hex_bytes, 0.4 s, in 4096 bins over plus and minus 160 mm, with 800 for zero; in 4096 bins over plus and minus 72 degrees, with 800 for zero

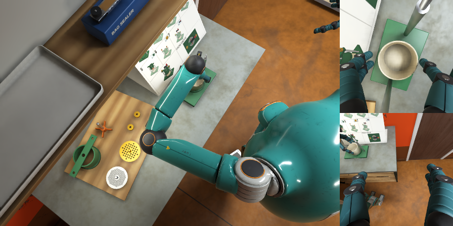R 564 735 603, -59 71 39, 56 0 83, 126, tips 0 -75 146, 12 74 147, -12 74 147. L 96 973 479, 8 96 29, 95 2 -33, 102, tips 0 60 145, 12 -59 147, -12 -59 147. Base. Camera 1048, -1 95 30, 100 1 0

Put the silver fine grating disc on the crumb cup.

8008008008008008000008008008008008008008008008005D77C466983E7D57D72D8800800800800800800800800800800800800
